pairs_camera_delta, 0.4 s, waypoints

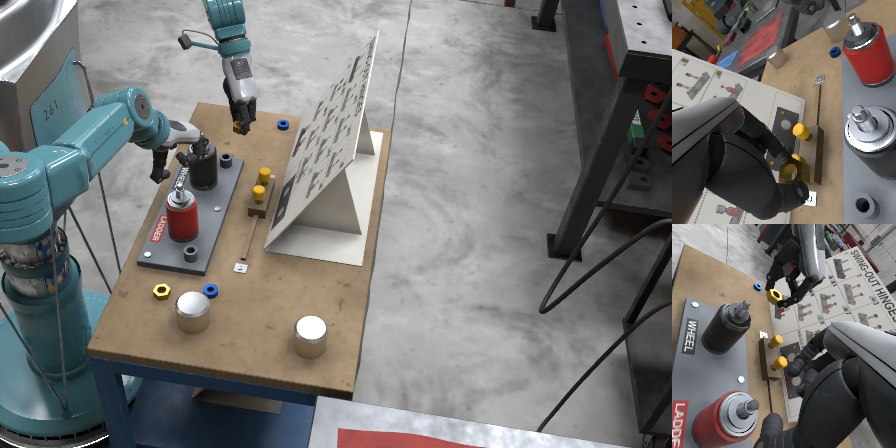R -278 -94 1406, -7 70 71, 69 -48 54, 28, tips 16 17 107, 16 77 108, 6 43 74. L -192 -201 1575, -8 70 71, -48 -65 59, 11, tips 15 -29 124, 16 -66 125, 6 -44 63. Base. Camera 1123, 8 -70 -71

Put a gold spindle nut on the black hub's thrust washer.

R: position x=+0 y=+0 z=+0 grip=+1 thumb thumb_x=-1 thumb_y=+0 thumb_z=+0 index index_x=+0 index_y=+0 index_z=+0 middle middle_x=+0 middle_y=+1 middle_z=-1 | L: position x=-27 y=-3 z=-28 rotation rx=+2.0 ry=-17.7 rz=-18.0 grip=-11 thumb thumb_x=+2 thumb_y=-14 thumb_z=-4 index index_x=+2 index_y=+13 index_z=-4 middle middle_x=+0 middle_y=+0 middle_z=+0 | base forward=+0 left=+0 turn_left=+0.0
